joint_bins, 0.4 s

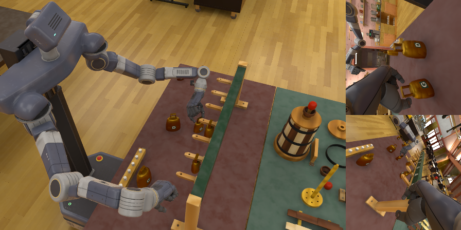R joints 35 85 -40 39 85 -100 -94, 639 -300 305, 34 1 -94, -3 100 0, 18, tips 15 24 125, 15 70 125, 6 43 74, -10 40 66, -22 39 60. L joints 40 56 -34 43 79 -101 -149, 580 295 91, 53 -36 -77, 57 82 0, 26, tips 14 -18 124, 15 -75 125, 7 -43 74, -10 -41 64, -21 -39 59. Torso joints 541. Base. Camera 815 -703 1256, -24 62 -75, 93 36 0

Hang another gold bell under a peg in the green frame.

128 128 128 128 128 128 128 47 128 128 128 128 128 128 128 128 128 128 128 128 128 128 128 129 129 122 129 134 135 133 41 128 124 128 128 132 128 128 128 128 128 128 128 128 128 129 128 128 128 128
